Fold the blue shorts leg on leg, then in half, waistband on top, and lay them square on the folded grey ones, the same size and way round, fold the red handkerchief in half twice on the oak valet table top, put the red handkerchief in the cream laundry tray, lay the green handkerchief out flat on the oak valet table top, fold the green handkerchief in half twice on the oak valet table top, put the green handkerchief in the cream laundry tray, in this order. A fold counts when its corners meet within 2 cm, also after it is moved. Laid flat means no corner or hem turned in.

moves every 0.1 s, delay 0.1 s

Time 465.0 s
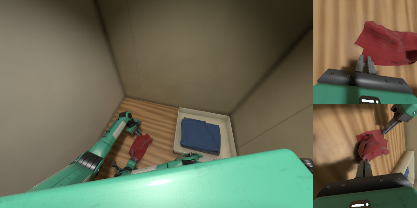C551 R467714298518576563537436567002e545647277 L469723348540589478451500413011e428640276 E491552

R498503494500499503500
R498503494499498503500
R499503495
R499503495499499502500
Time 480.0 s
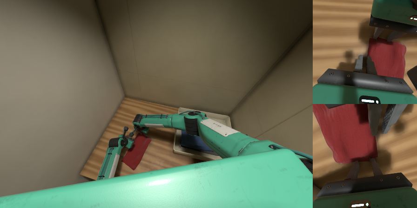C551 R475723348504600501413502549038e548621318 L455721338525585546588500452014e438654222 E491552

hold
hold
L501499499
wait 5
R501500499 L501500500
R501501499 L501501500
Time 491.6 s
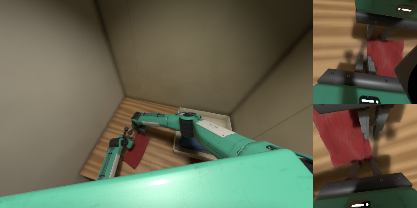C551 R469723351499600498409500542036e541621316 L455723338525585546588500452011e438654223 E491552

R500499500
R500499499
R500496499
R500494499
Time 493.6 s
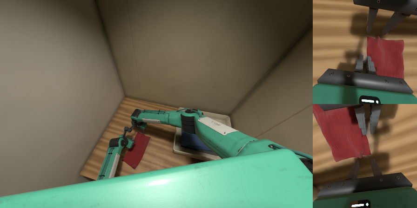C551 R470719354500600499410500544036e543619319 L455722338525585546588500452011e438654223 E491552

R501509500
R500508499
R499507499
R498504498
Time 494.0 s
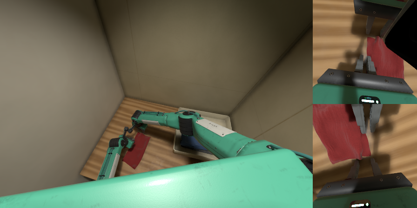C551 R470723355500600499410500544036e541620317 L455722338525585546588500452011e438654223 E491552

R497501497
R498500498
hold
hold
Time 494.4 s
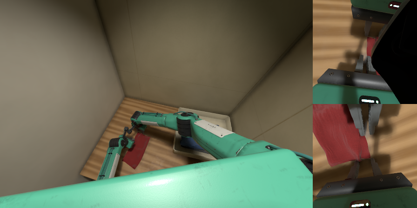C551 R469724354500600499410500544036e539620316 L455722338525585546588500452011e438654223 E491552

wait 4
R502498500
hold
R501499499
hold
hold
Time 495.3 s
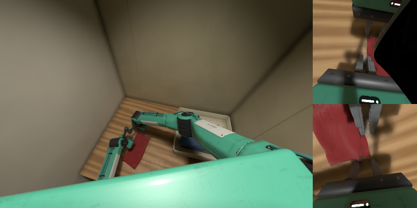C551 R469723354500600499410500544036e539620316 L455722338525585546588500452011e437654223 E491552

R499499499501501500500
R498499499
R497500498
R497500499
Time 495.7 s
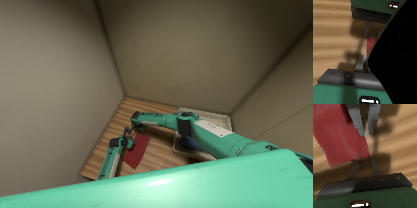C551 R468724354500600500411500545036e538620316 L455722338525585546588500452011e438654223 E491552

R496499500
R496498501
R495499502
R496499502
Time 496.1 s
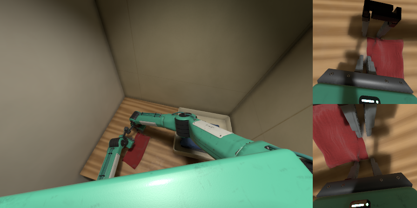C551 R466724354500600500411500545036e535620315 L455722338525585546588500452011e438654223 E491552

R496499502
R496498502
R496498502
R497499501
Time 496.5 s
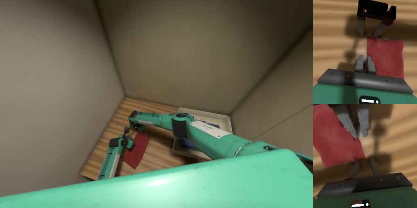C551 R464724355500600500411500545036e532619314 L455722338525585546588500452011e438654223 E491552

R498499500
R499499500
hold
hold
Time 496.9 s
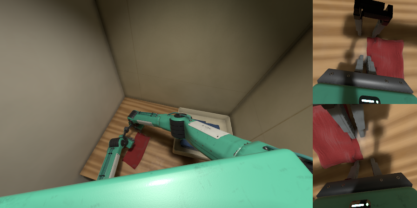C551 R463724356500600500411500545036e530619314 L455722338525585546588500452011e438654223 E491552

hold
R502497502501501500514
R504495504
R506492505500500500500
R507490504
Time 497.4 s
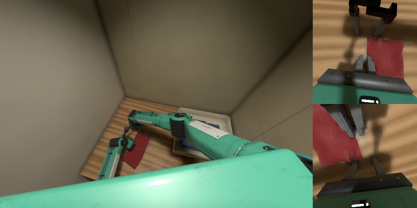C551 R464723357500600501411500546050e532618315 L455722338525585546588500452011e438654223 E491552

R509488501
R511489499
R512490496
R512493494
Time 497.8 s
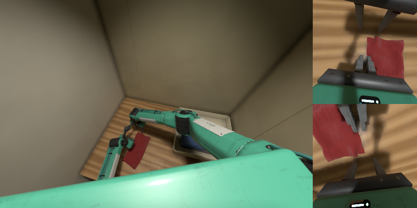C551 R467718358500600501411500545050e540618319 L455722338525585546588500452011e438654223 E491552

R512495493
R510497492
R508498493
R506499494
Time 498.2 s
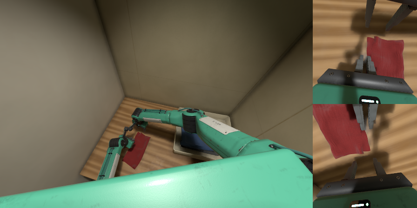C551 R471717356500600501411500545050e546618320 L455722338525585546588500452011e437654223 E491552

hold
hold
hold
hold
hold
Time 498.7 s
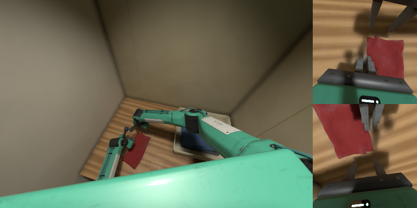C551 R473716355500600501411500545050e548619320 L455722338525585546588500452011e438654223 E491552

L503496497499500501509
L504491494498500501500
L502485490497500502500
L497484484496500502500
L493486480496500502500
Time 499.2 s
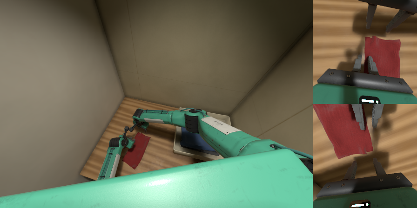C551 R473716354500600500411500545050e548618320 L456718335524587543587500452020e438654219 E491552

R501499499 L491489477496500502500
L490493475496500502500
L490497475496500503500
L491499476496500502500
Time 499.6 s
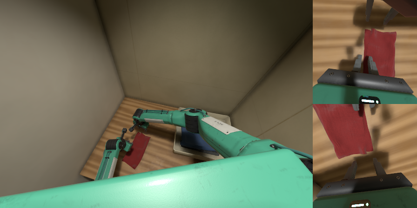C551 R473716355500600501411500545050e548618320 L453715327522590539588500452020e437653214 E491552

L493500479497500502500
L494500483498500501500
L496500487
hold
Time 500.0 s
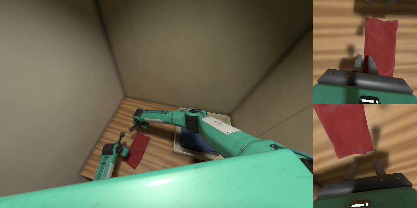C551 R473716355500600501411500545050e548619320 L449715319519592534588500452020e435652207 E491552

L500499498
hold
hold
hold
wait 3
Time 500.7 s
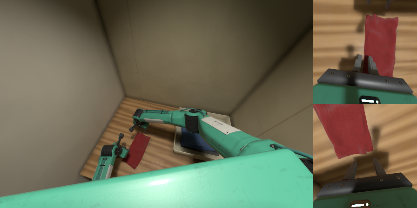C551 R473716355500600501411500545050e548619320 L449715317519592534588500452020e434652206 E491552

R500499499500500500497 L501500497499504502506
R498499498 L501500494499508503500e493500502
R497499497500500500497 L499499492499512503500e487499501
R497499496 L498499491499515503500
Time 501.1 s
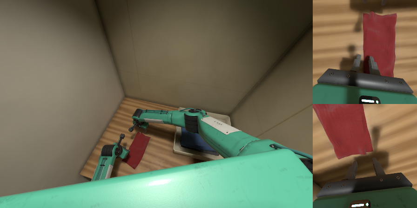C551 R472716354500600500411500545044e547619320 L449715315520593531582502443026e431651206 E491552

R497499496500500500497 L498499491500516504500
R496499496 L499500490500517504500
R496499496500500499497 L500500490499518504500
R497499496 L499499491499517504500
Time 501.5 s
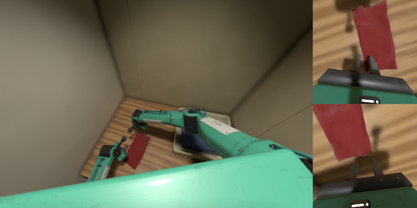C551 R471717353500600500411500545038e547619320 L448715312521594526568505427026e424651206 E491552

R497499496499500500497 L499499492499517504500
R498499497 L499500491499517505500
R497499497500500500497 L500500492499518505500
R498499497 L500500492499518504500
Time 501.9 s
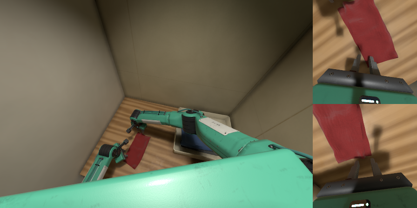C551 R469717352501600499411501545032e545619319 L448715308520596519547508412026e415649208 E491552

R498500497500500500497 L499500493499517504500e486497508
R498500497 L499500493499517504500e488498508
R498499497500499500497e495497501 L500500494499517504500
R499499497 L500500494499517504500
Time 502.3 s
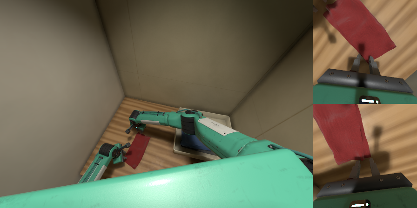C551 R468717351501600499411501545026e544619319 L447716306519597513522509403026e409648211 E491552

R499499498500500500500 L499500494499517504500
R499500498 L499501495499518505500
R499499498 L499501495499518505500
R500499498500500499500 L500501496499517504500
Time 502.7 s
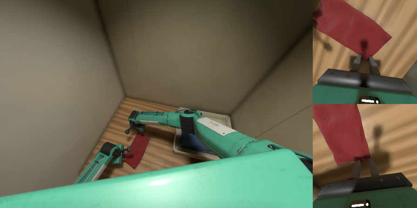C551 R467717350501600499411502545026e542618319 L446716304514599507493508401026e402646216 E491552

L500501496499517504500
R500500499 L500501496499517504500
L500501497499517504500
L499501498499517504500
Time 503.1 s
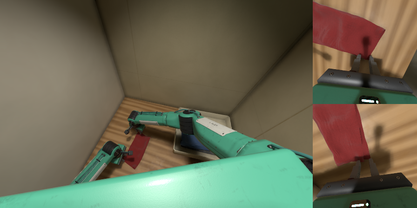C551 R467717350503600499411503545026e541618318 L446717302511599502472505404026e398645220 E491552

R501500499499500500500 L500501499499515504500
R501501499 L500503499500513503500
R501503498 L501507499500508502500
R501504498 L501510498
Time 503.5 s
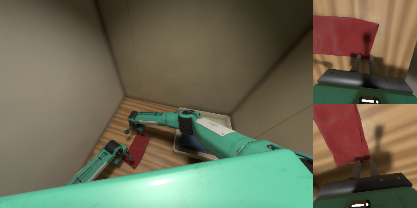C551 R467718350503600498411503545026e540619318 L445719302506600500451503413026e395643225 E491552

R501503499 L501507499e506503500
hold
R501499499
hold
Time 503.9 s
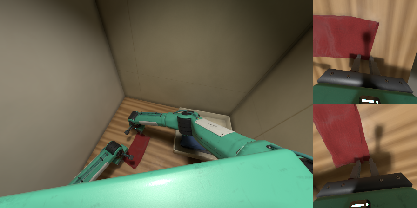C551 R467719350503600498411503545026e540619317 L445721302505600500451502413026e397644224 E491552

hold
R501500499
R502501499 L502500499
R502502499 L502501498
R502503499501500500500 L502501498
R501504499 L502501499
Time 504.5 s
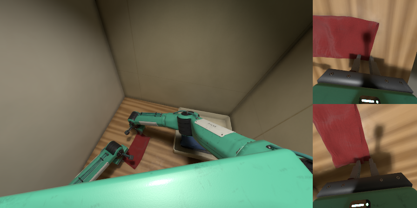C551 R467720350503600498411503545026e540619317 L446721302506600500451502413026e397644224 E491552

R501504499 L502501499
R501503499 L501501499
R502502499 L501501499
R501501499
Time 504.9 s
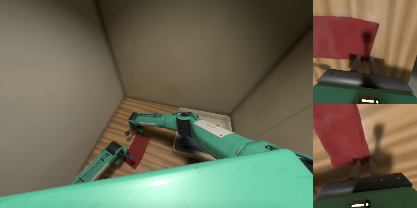C551 R467722350503600499411503545026e538620316 L446722302506600500451502413026e397644224 E491552

R501501500 L502500499
hold
R501499499
hold
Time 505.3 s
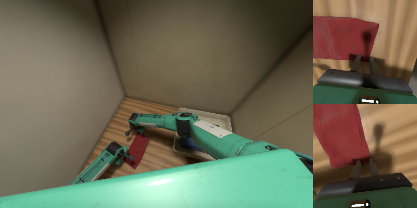C551 R467723350503600499411503545026e538620315 L446723302506600500451503413026e397644224 E491552

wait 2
R501500499 L501500499
L501501499
R501501499 L501501499
L501501499
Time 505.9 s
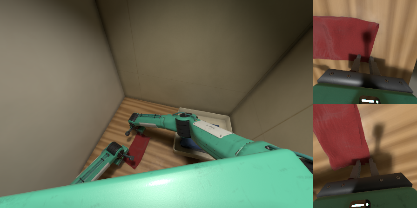C551 R467723350503600499411503545026e538620315 L446723302506600500451502413026e397645224 E491552

R501501499 L501501499
L501502499
R501501499
R501500499500500500497 L501502499
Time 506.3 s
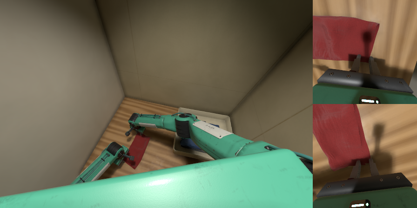C551 R467724350503600499411503545026e537621315 L446724302505600500451503413026e398645225 E491552

hold
R502500499
hold
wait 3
R501500500500500500497 L501502499500500500496
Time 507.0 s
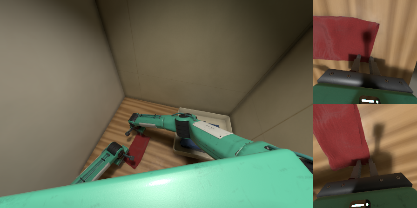C551 R467724350503600499411503545023e537621315 L446724302505600500451502413026e398645225 E491552

R500500500 L500501498
R500500500500500500497 L499501497500500499496
R500500500 L499501497
R499500500500500500497 L499501497500499500496
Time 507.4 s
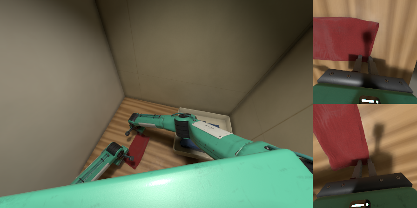C551 R466724350503600499411503545018e536621315 L446724301506600500451503413018e397644224 E491552

R499500500 L500501496
R500500500501500500497 L500501497500500500497
hold
R501500500500500500500
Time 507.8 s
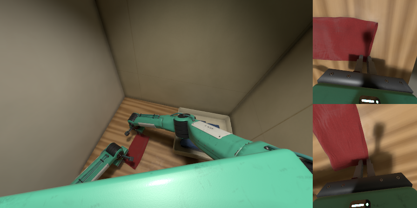C551 R466724350503600499411503545012e535621315 L445724301506600500452503412013e397644224 E491552

hold
hold
hold
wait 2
R501491499500501500500 L501492499
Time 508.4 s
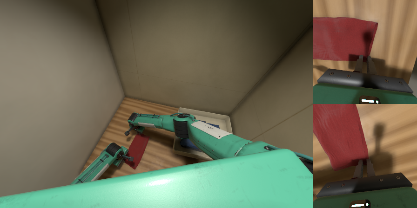C551 R466724351503600499411503545012e535620315 L445724301506600500452503412013e397644224 E491552

R502483499500504501500 L501484501
R507478499500509503500 L501480508500500500503
R512478498500514504500 L502481514
R515484497499517504500 L503486516
